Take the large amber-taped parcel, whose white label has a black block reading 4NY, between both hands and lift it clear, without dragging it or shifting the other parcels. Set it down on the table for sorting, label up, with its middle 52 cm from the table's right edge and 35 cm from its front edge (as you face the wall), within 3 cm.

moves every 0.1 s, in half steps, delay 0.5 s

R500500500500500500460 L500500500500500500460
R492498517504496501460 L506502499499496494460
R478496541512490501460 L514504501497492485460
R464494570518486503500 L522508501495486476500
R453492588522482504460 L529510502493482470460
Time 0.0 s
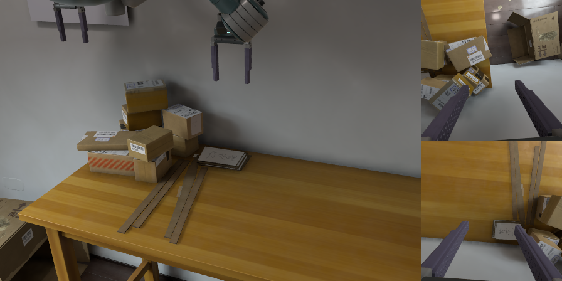C526 R508593542500600500408500539080e514541487 L382578614500600500408500540080e340516578

R449490597525480504460 L532510501493480467460
R446488600526478502460 L533508503491478466460
R445488601528478503460 L532508501491478466460
R446488600526478505464 L532508501494478465460
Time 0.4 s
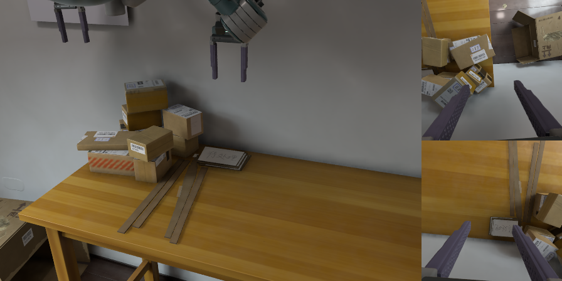C526 R505593548499600506406497535063e512543491 L385578615508600498407508535068e339516578

R447488598526478505500 L532508501494480465500
R446488600525478504500 L533508503494478465500
R446488600528478503500 L532508504492478464500
R446488600528478503500 L532506504491478466500
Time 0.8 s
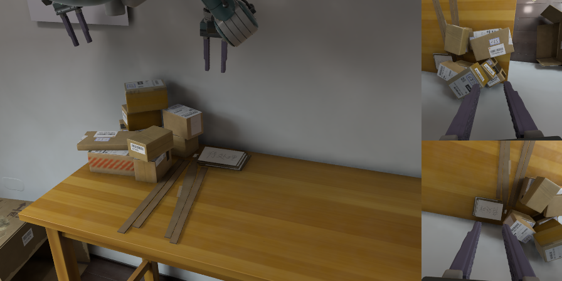C526 R495591567495598521403491520027e508546502 L391580615530595496407531521032e337516575

R447488598528478503500 L532506504491480466500
R447486598526480505500 L532506504493480467500
R446486597526478505500 L529506505494478465500
R446486597526478505500 L529504505494478465500
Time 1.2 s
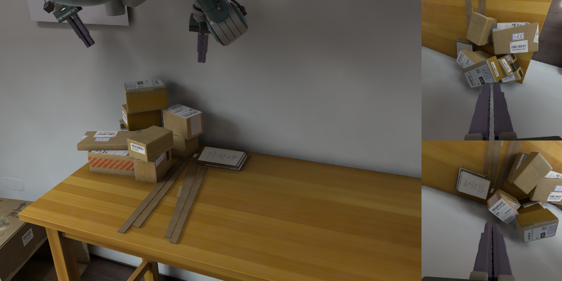C526 R484588586488593536401486504000e504548513 L397582615552586498415552506000e335516572

R446486597526478502500 L529504505494480465500
R446486597528480503500 L528506506493480467500
R449488590525482504500 L525504507491480468500
R457490576522484504500 L521504506493482472500
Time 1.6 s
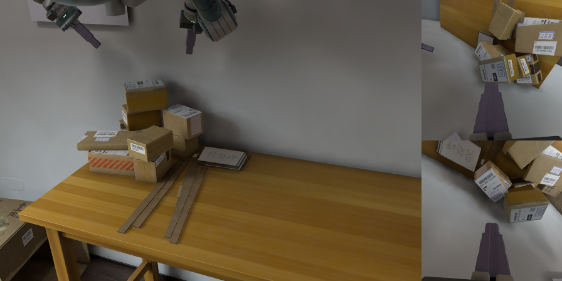C526 R474586605480585549402484487000e498547523 L403583616570572502429570492000e335520570

R471492554516488502500 L515502504497488480500
R486496525
R497500508 L503500500500498497500
hold
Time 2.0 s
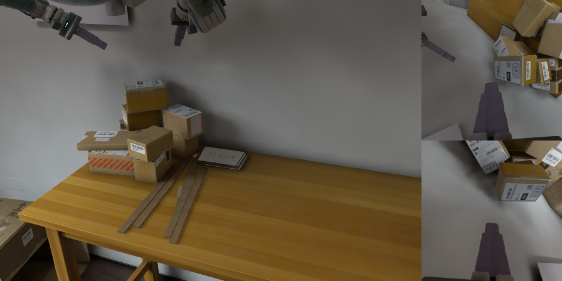C526 R465584621472577558405485472000e493545531 L408584617582557508445582482000e336525567

hold
L500502500
R501508498e500508500 L500508500e499504504
R501522498e500522500 L500522500e499518504
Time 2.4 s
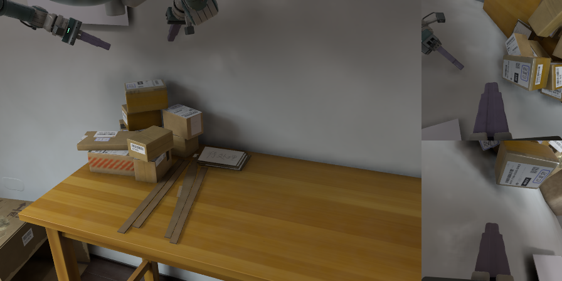C526 R460582630466571562407487465000e489541538 L410584618587547513456587476000e338531564

R500538500e500538500 L500536500e499534502
R500552500e499546502 L500550500e503550500
R500558500e497548500 L500558500e506556499
R500554500e497548500 L500556500e504552501
R500548500e499546502 L500550500e502548501
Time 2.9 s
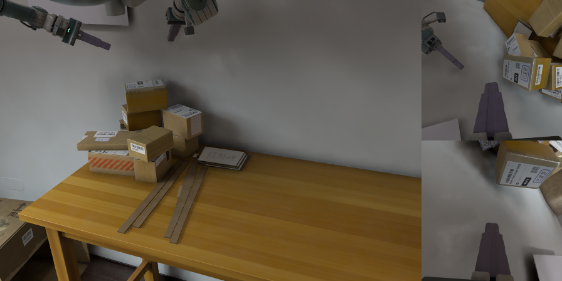C526 R460583630466571562407487465000e489543538 L410585618587547513457587476000e338532564

R500544500e500544500 L500544500e500544500
R500544500e500544500 L500544500e500544500
R500546500e500544500 L500544500e500544500
R500544500e500544500 L500544500e499544502
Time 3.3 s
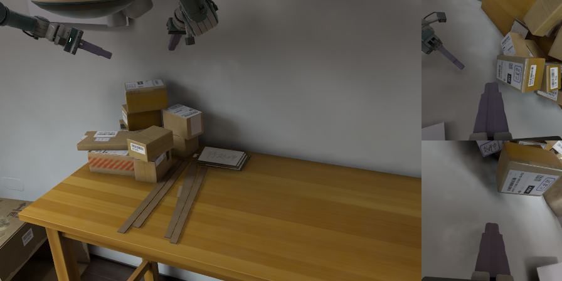C526 R460593630466571562407487465000e488552538 L410595618587547513457587476000e339542564

R500544500e500544500 L500544500e500544500
R500542500e500544500 L500542500e500544500
R500542500e500544500 L500542500e500544500
R500538500e502544501 L500538500e497540500
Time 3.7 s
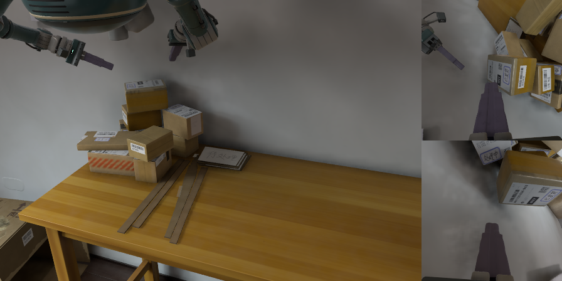C526 R460602630466571562407487465000e488560538 L410604618587547513457587476000e339550564

R500528500e503540502 L500530500e492532501
R500514500e503524502 Le494518501
Re502508501
hold
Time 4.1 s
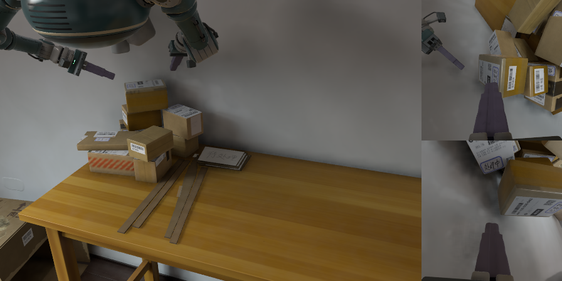C526 R460611630466571562407487465000e488569538 L410612618587547513457587476000e339559564

hold
L500502500
hold
R498508499 L500508500
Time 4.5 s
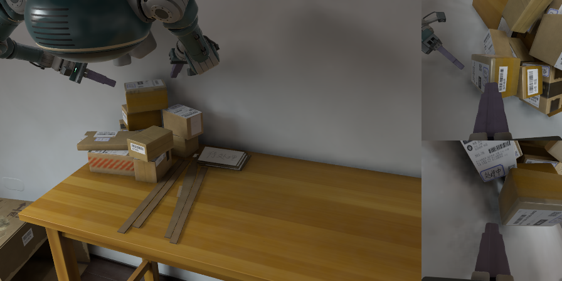C526 R460615630466571562407487465000e489574538 L410617618587547513457587476000e338563564

R495520496500502500500 L499520502500502500500
R488534493499504502500 L502534504500504500500
R480544493499504502500 L504546508500506500500
R475544493500504500500 L511544509
R475534493 L517534508500504500500
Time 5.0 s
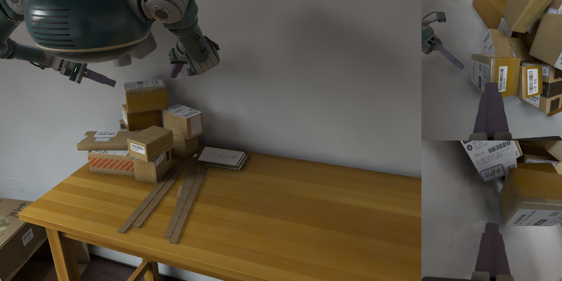C526 R460615630466571562407487465000e489574538 L410617618587547513457587476000e338563564

R479520494500502500500 L516520505
R488508496 L510510503
hold
R496502499
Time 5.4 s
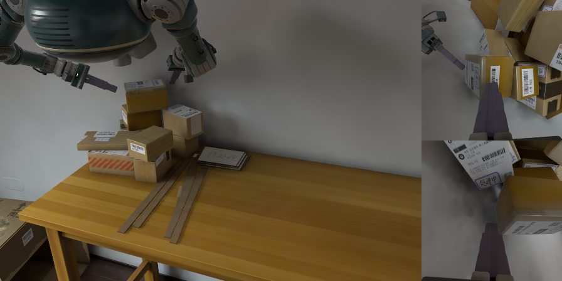C526 R457623629468571563407486467000e485576537 L411624619588547511456587477000e344569566

hold
hold
hold
R496502499 L504500501
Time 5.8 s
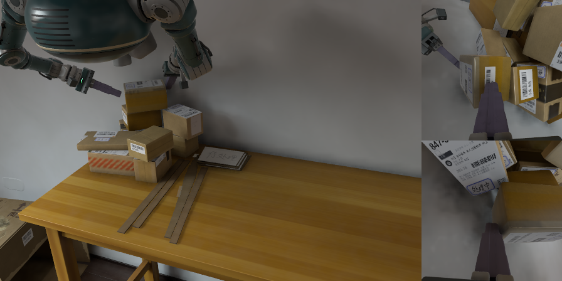C526 R454625628468571563406486468000e484577536 L413627620588547510456587478000e348571568

R491502498 L509500502
R488502499 L512500501
R488502499 L510500500
R486502499 L510498500
L510498500
L510498500
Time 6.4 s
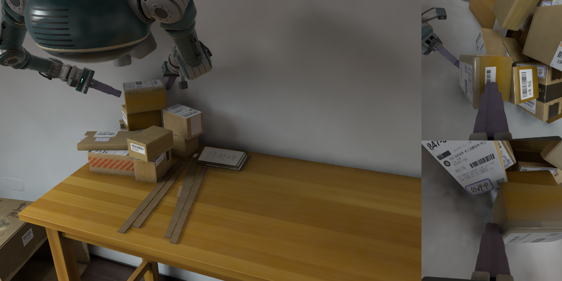C526 R453625628468571563406486468000e483577536 L414627620588547510456587478000e348571568

R488500499
R486494499 L510492500
R486488499 L510484500
R486476499 L512474501
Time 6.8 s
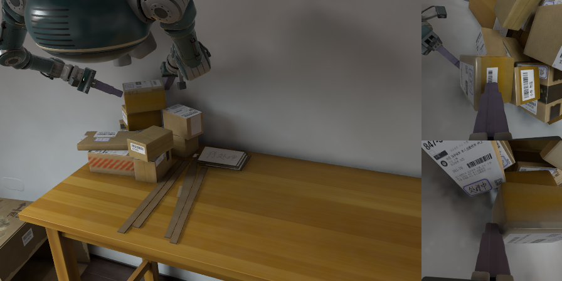C526 R453625628469571563406487469000e483577536 L415627620587548510455587477000e348571568

R487466500 L512466501
R487462500 L512462501
R487464500 L512462501
R488474499 L512474501
L512486501
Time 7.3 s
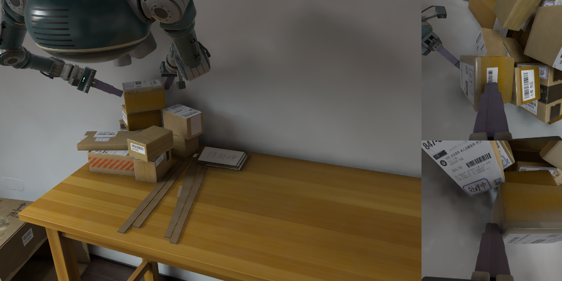C526 R453624628470571563406488469000e483577536 L415626620587548510455586477000e347570568

R487494497
hold
hold
hold
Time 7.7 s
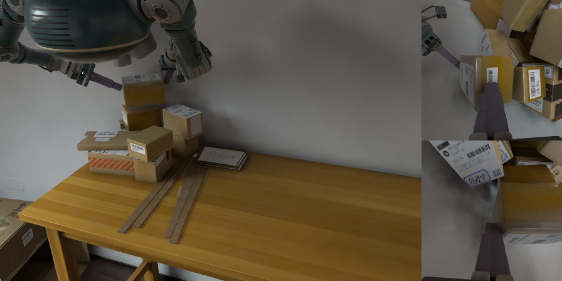C526 R453618628470571563406488469000e484577536 L415620620587548510455586477000e343567568

Le500494507
hold
R491496496 L516496499e499488512
R504494488500498503500 L529494489
R521494476500500503500 L546494482500504497500
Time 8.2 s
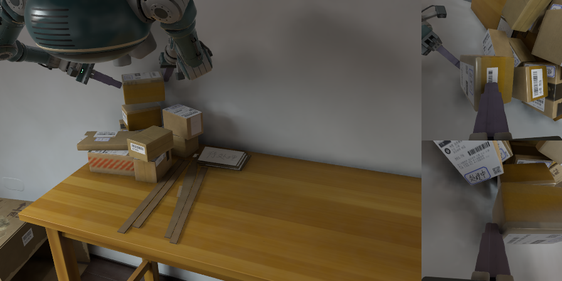C526 R453618628470571563406488469000e484577536 L415619620587548510455586477000e343567568

R542494464499502504500 L566494470
R560492455499502504500 L584492463500506497500
R573492447499502504500 L596492453501506498500
R578492441500504503500 L602490452501508498500
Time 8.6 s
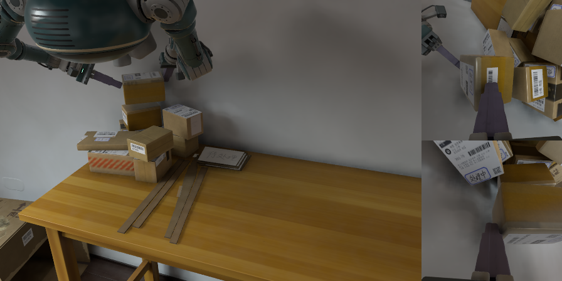C526 R454617628470571563406488469000e485577536 L416619619587548510455586477000e342564569

R581494441500504503500 L603490451500508497500
R578494441500504503500 L602490452500508497500
R581496441502504504500 L603492451500508497500
R579496440501506506500 L602492449500508497500
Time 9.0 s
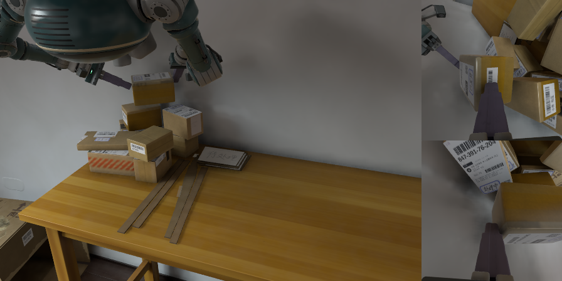C526 R464617621472572564405488472000e490579530 L426619614587548508454586478000e343565569

R579496440499506504500 L602492449500510497500e557514531
R579496440500506503500 L602492449500510497500e563514530
R577496438500506503500 L602492449501510498500
R577496436500506503500 L601494444500508497500
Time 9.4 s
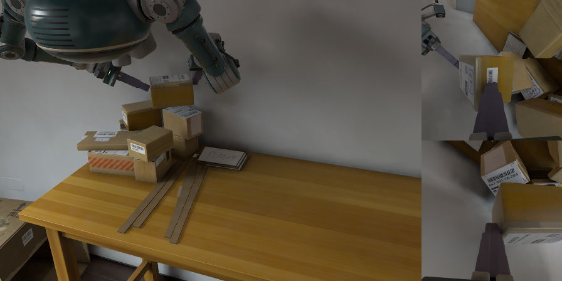C526 R484616609476572565403488477000e504580515 L445618604587548503453586481000e350568573

R575496434500506503500 L601492444500508497500
R575500434499506504500 L598492444500510497500
R574500433499506504500 L598492444502510497500
R574500433499506504500 L596494440502510497500
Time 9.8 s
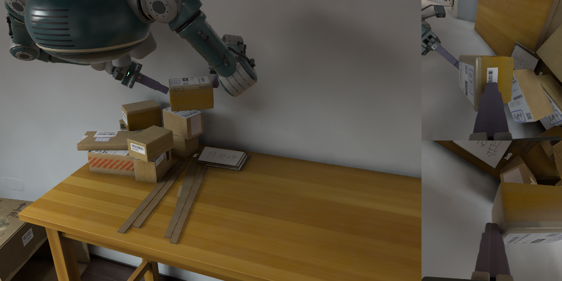C526 R501616597479571567402488483000e512577502 L462618594587548498452586483000e360571578

R570498428500508503500 L595494439500510497500
R570500425500508503500e506466446 L594494436500510497500
R566500424500508503500e499472449 L591494436500510497500
R564500423500508503500 L588494431500510497500
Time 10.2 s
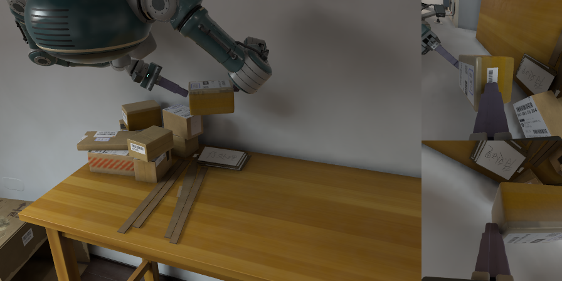C526 R517615585483571568401488488000e518569489 L479617584587548492451586486000e373576578

R561500421500508503500 L586494430500512497500
R559502417499508504500 L581492426500512497500
R554502413499508504500 L578494421500512497500
R547504412499508504500 L572494419500512497500
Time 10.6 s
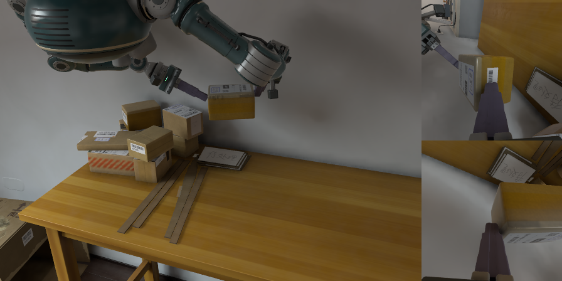C526 R533615571488571569401488495000e519563479 L494618573587548487450586489000e388579574

R538502411500508503500 L563496417501512496500e569482469
R528502413500508503500 L554494423501512496500e561480473
R518502421500508503500 L542494429500510497500e548484474
R509504436499506504500 L533492440500508497500e536490472
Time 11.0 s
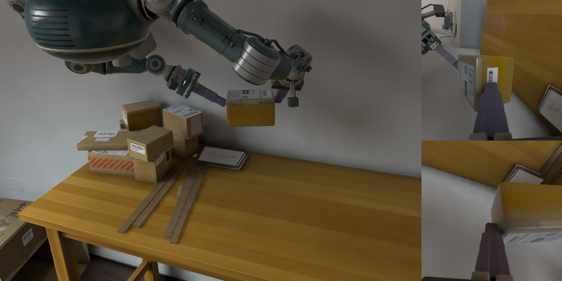C526 R546615555492571570401488502000e517560471 L508618560585548480450586493000e402579568

R501502453 L523492450500506497500e526492479
R495502471499500504500 L518492463e520492487
R491502486 Le513494493
R488500496500498503500 L511492489
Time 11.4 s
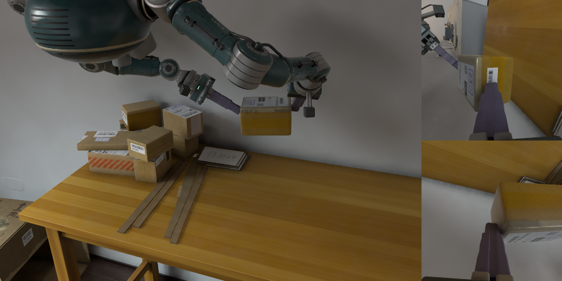C526 R554615538498571571401488509000e512560464 L516618546584548474450586497000e412576563

hold
hold
L511490496500502497500
hold
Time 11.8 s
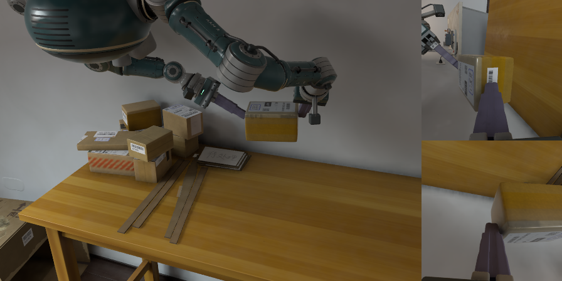C526 R556616531500571570402488512000e509560461 L518619539583548472449586498000e415576561

R489506504 L509496494
R489516504e502518501 L510508493e506516492
R489530504e502532501 L510522493e505530494
R486540505e500544500 L509534494e506544495
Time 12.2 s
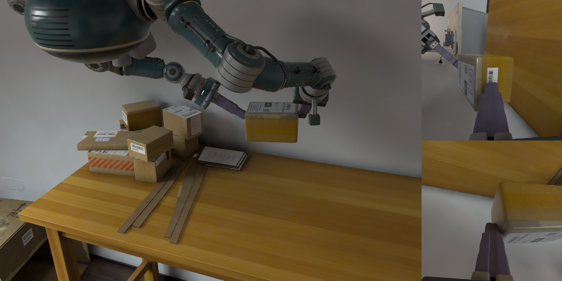C526 R556616531501571570401488513000e509560461 L518619539583548472449586498000e415576561

R486550505e500548503 L509542494e508542496
R486558505e501552506 L509550494e510542493
R489554504e502550504 L510546493e510542493
R489550504e500550503 L512542494e509544494
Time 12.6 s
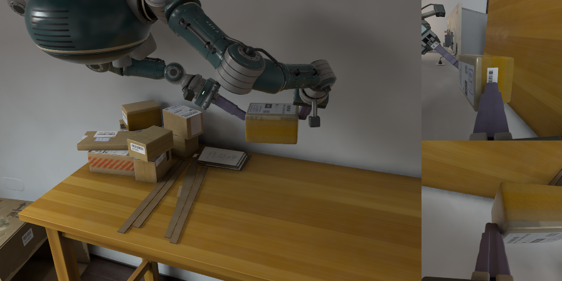C526 R556619531501571570401488513000e509562461 L518621539583548472449586498000e415578561

R489548504e502548501 L512540494e508546496
R489548504e502550501 L511540496e506546495
R488548503e502548501 L509540494e506544495
R488546503e500548500 L509538494e505544496
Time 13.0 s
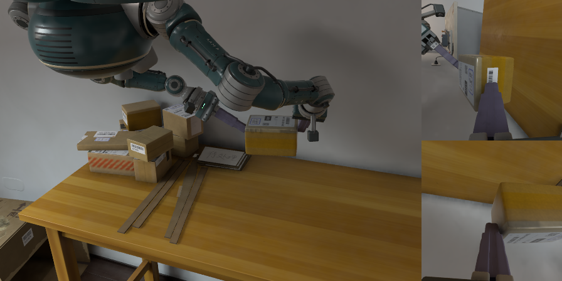C526 R556629531500571570401488512000e509572462 L518632539583548471449586498000e415587561

R488546503e500548500 L509538494e505544496
R488546506e502548501 L509538494e505544496
R488546506e502546501 L510538493e506542495
R489546504e502546501 L510538493e506542495
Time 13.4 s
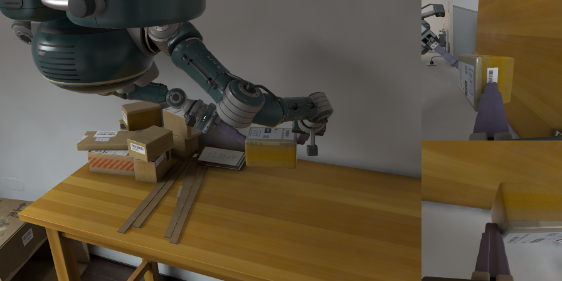C526 R556638531500571570401488512000e509581462 L518641539583548472449586498000e416596561

R489544504e502546501 L512536494e506544495
R489544504e500548500 L511536496e505544496
R489544504e502548501 L509538494e505544496
R488546503e500548500 L509538494e505544496
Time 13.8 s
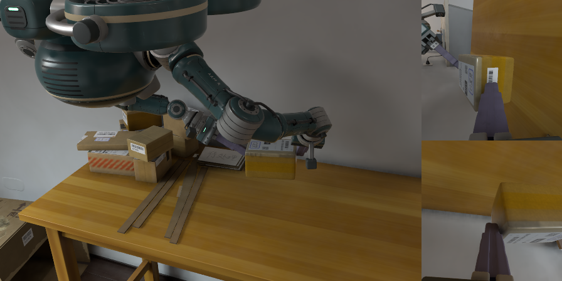C526 R556647531500571570401488513000e509590462 L518650539583548471449586498000e415605561

R488544503e500546500 L509536494e505544496
R489538504e501542498 L509530494e504544498
R489526504e502534497 L510518493e504538498
R489514504 L510506493
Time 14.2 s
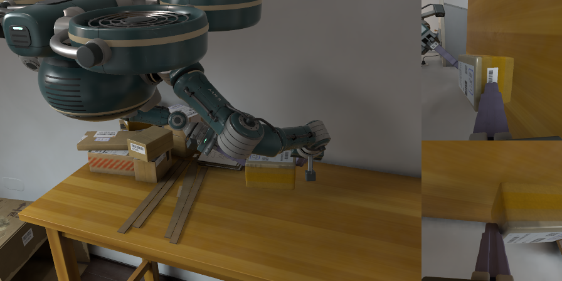C526 R556656531500571570401488513000e509599462 L518659539583548471449586498000e415614561

hold
hold
R488500506
hold
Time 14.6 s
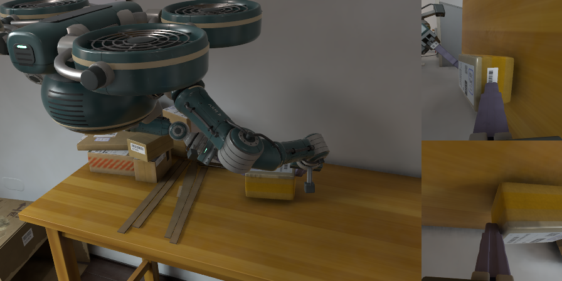C526 R556664531501571570401488513000e509607461 L518666539583548472449586498000e415623561

hold
hold
R488502503 L509494494
R488504503 L509496494
R489506504e502508501 L509498494e506504495
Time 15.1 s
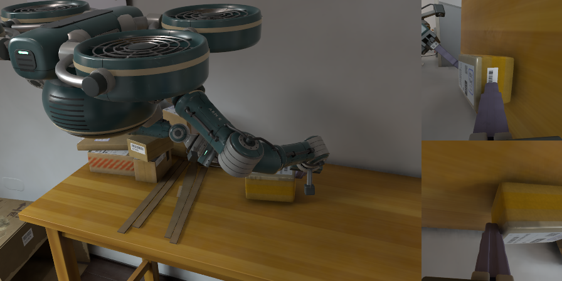C526 R556664531501571570401488513000e509608461 L518667539583548472449586498000e415624561

R488506506e502510501 L511500496e508506496
R489508504e502510501 L511502496e507508498
R488508503e500510500 L509502494e507506498
R489510504e502510501 L510502493e506508495
R488510506e502512501 L510502493e506508495
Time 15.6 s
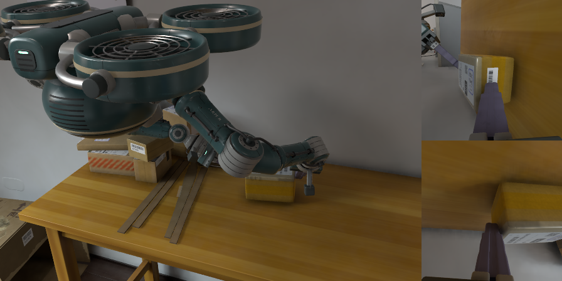C526 R556664531500571570401488513000e509608461 L518667539583548472449586498000e415624561

R500498500500500500500e500498500 L500500500500500500500e500498500
hold
hold
hold
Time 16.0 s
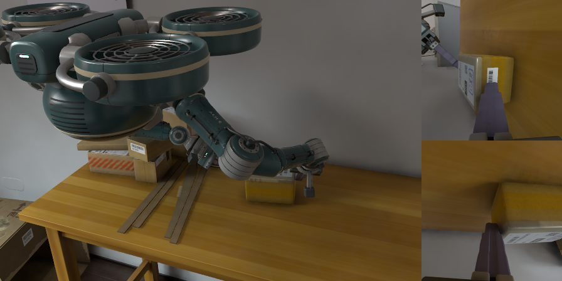C526 R556666531501571570401488513000e509610461 L518669539583548472449586498000e415626561

hold
R507492498 L495492504
R516482492 L486484512
R525466484 L482466527
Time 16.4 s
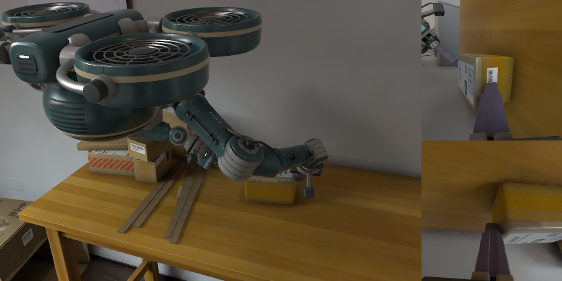C526 R556666530502572570401489513000e509610461 L518669540583548472449586498000e415626561

R526454479500500500540 L482456539500500500540
R523442473500500500540 L486442547500500500540
R519436472500500500540 L491436551500500500540
R516438472500500500540 L496436548500500500540
R513444477500500500540e501492496 L498444542500500500540
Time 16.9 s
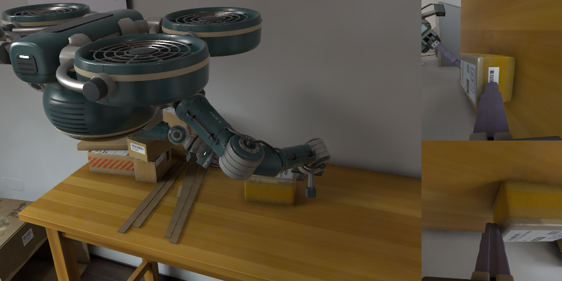C526 R558664529501571570401489513000e510609461 L516667541583548472449586498000e412627564

R509456482500500500540e501498498 L500456533500500500540
R504468488500500500540 L499468524500500500540
R502484494500500500540 L499482514500500500540
R501494498500500500540 L499492504500500500540
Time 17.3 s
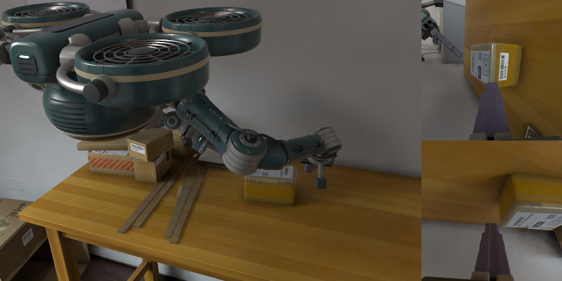C526 R562653524501571570401489513007e511604459 L514656550583548472449586498007e409624572

R500500500500500500533 L500498500500500500533
R500500500
hold
hold
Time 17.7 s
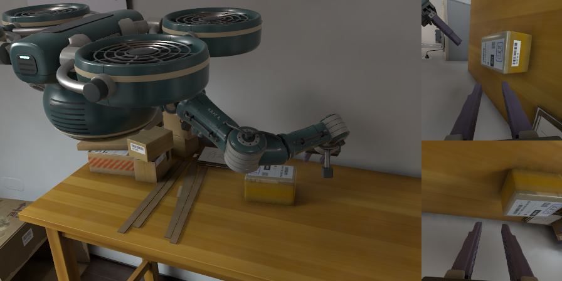C526 R564645521501572570401489513043e511604459 L514648556583548472449586498043e409621575

hold
hold
hold
hold
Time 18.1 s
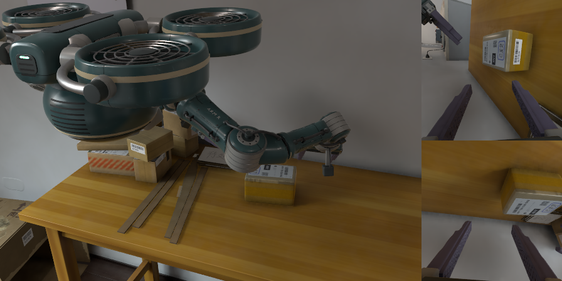C526 R564645521501572570401489513079e511604459 L514647556583548472449586498079e409621575

hold
hold
hold
hold
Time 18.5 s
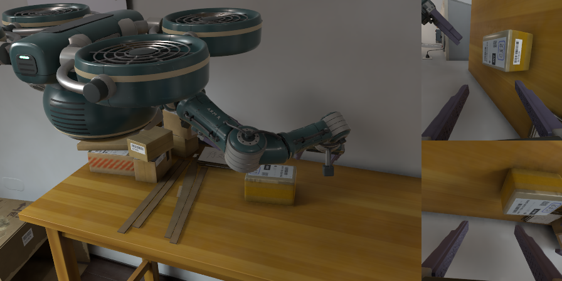C526 R564645521501572570401489513080e511604459 L514647556583548472449586498080e409621575

hold
hold
hold
hold
